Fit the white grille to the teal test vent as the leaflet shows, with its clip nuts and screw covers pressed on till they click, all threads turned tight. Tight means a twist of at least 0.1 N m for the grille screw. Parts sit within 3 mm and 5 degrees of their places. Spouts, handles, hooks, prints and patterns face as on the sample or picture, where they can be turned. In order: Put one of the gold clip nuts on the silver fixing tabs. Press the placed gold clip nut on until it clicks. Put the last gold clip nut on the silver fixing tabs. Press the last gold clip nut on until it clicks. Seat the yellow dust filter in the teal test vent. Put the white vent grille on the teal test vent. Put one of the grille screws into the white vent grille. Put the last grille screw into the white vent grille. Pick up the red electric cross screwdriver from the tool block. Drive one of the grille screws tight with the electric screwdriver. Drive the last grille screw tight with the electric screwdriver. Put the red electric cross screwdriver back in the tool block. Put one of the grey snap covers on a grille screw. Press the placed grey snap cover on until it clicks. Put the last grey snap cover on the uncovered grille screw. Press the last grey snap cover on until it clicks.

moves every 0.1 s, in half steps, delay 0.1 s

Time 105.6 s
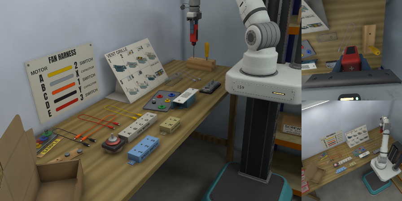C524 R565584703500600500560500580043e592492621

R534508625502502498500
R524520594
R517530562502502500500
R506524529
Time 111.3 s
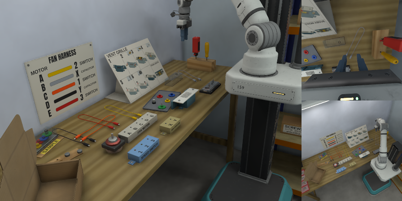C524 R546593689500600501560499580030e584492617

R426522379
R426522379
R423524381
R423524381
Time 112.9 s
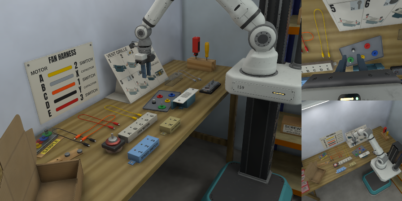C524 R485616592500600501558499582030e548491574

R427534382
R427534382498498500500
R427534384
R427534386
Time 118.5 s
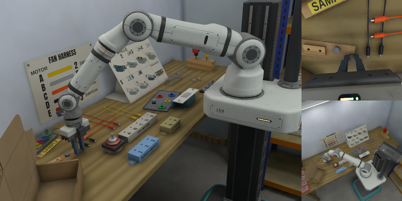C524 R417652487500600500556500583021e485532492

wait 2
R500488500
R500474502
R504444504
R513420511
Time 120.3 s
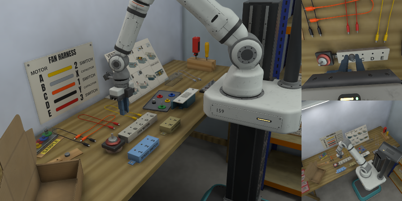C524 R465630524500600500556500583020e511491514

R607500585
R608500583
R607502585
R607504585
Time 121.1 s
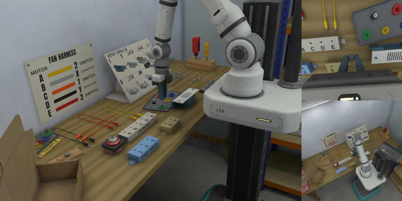C524 R509630558500600499556501583020e531484540

R575514560
R549520540
R522516520
hold
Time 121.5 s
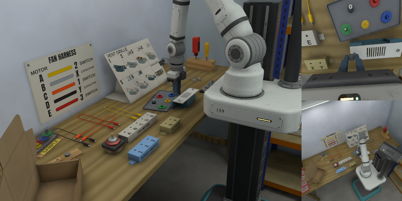C524 R525633570500600499556501583020e540485551

hold
R500500500
hold
R502508500
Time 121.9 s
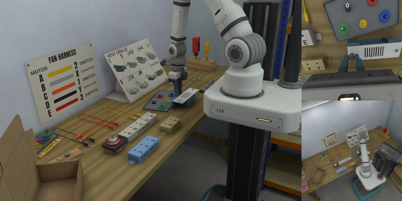C524 R526634571500600500556500583020e540486552

R504522498
R506530497500502500500
R506528497
R506520498
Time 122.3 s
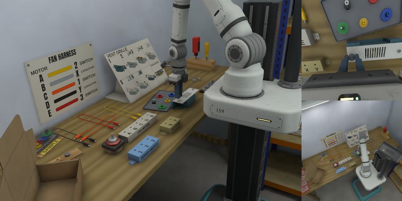C524 R527637571500600500557500582020e539489555

R502516498
R500510500
hold
hold
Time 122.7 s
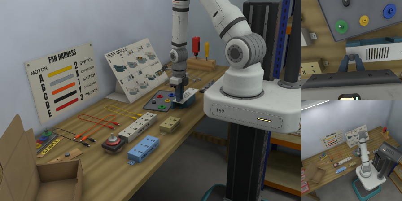C524 R527641570500600500557500582020e537491557

hold
R502500498500500500510
R502500498500500500506
hold
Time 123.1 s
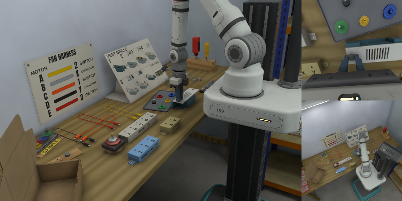C524 R527641570500600500557500582022e537491557

hold
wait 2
R498498500
R498488502
R498476502
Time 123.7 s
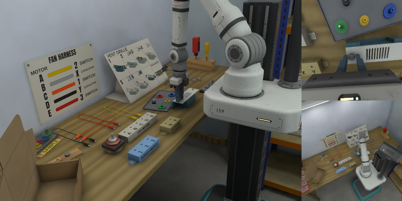C524 R527641570500600500557500582026e537491557

R500480502
R500490500
hold
R498500500500500500474
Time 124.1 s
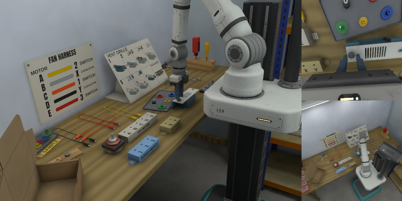C524 R527638571500600500557500582026e539489555

hold
hold
hold
hold
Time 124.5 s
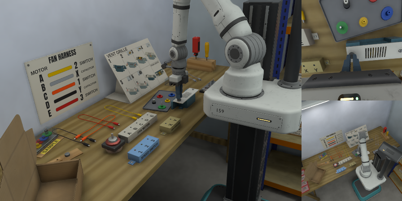C524 R527638571500600500557500582002e539489555

hold
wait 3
R500506500
R500514500
R500512500
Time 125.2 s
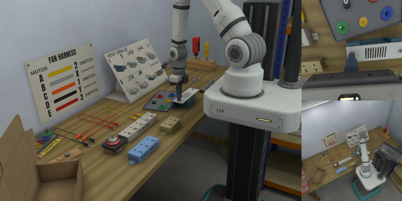C524 R527638571500600500557500582000e539489555

hold
hold
R500506500
R500512500
R500520500
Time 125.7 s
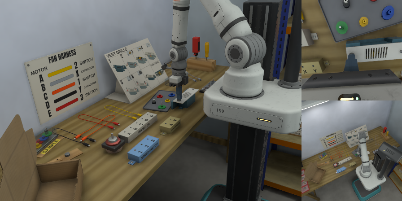C524 R527639571500600500557500582000e538490556

R500528500
R500532500
R500534498
hold
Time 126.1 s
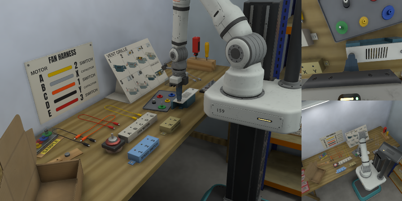C524 R527639571500600500557500582000e538490556

hold
R500510500
R500486500
R494460496
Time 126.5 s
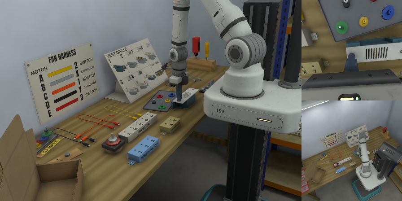C524 R527639571500600500557500582000e538490556

R483440487500500500530
R453448466
R422466445
R400484428
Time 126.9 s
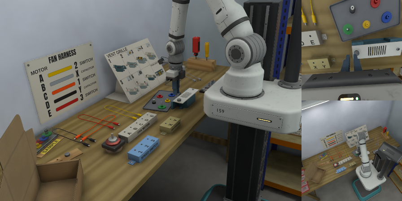C524 R521630566500600500557500582015e540483547

R390494419
R388500417
R386500416
R386500416
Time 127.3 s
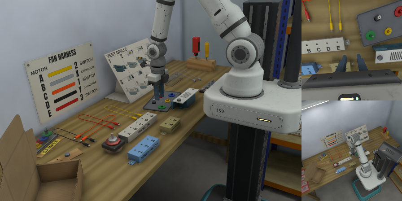C524 R499628550501600500557499582030e529483534

R386500416
R384502416
R384504416
R386506416
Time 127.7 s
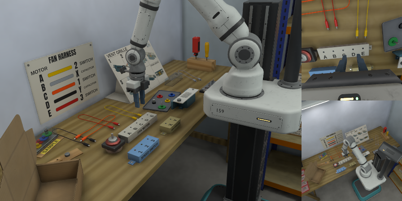C524 R476628534501600500557499582030e518487522

R386508416
R386508418
R386508418
R388510419
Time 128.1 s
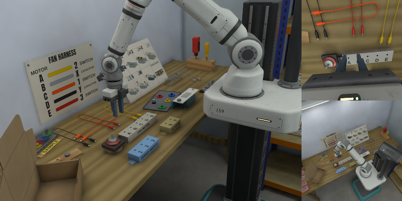C524 R454629517501600500557499582030e507494511

R388512417
R388514419
R388514419
R388514419
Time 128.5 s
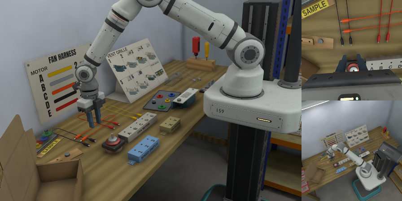C524 R431632501501600500557499582030e497506501

R390516421
R405532430
R424550446
R453562466
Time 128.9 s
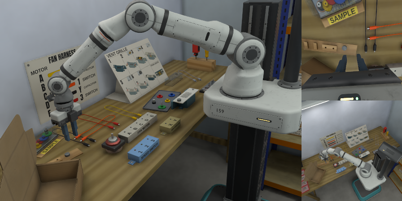C524 R410636485501600500557499582030e488525492

R477560486
R494540498
hold
hold
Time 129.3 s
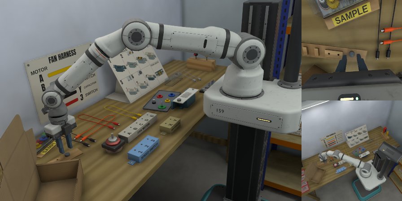C524 R405646482501600500557499582030e484539490

hold
R500512502
R500524502
R500530500
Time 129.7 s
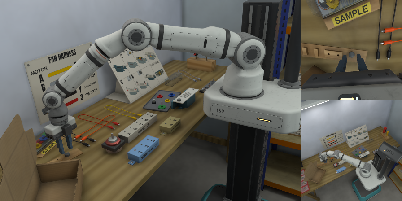C524 R406648482500600500557500582030e483539490

R500524500
R500516500
hold
hold
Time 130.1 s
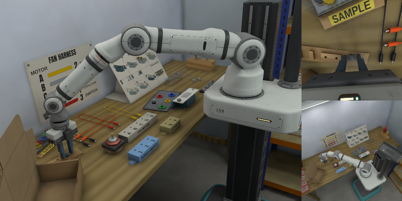C524 R405652482500600500557500582030e483543490

hold
R502498500500498500470
hold
hold
R500500500
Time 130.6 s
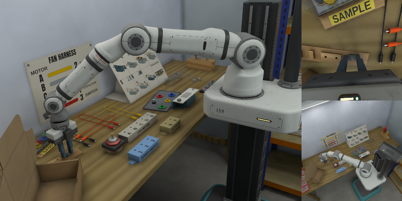C524 R406652482500600500556500583022e483543490

hold
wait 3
R500490500
R500476500
R505442506
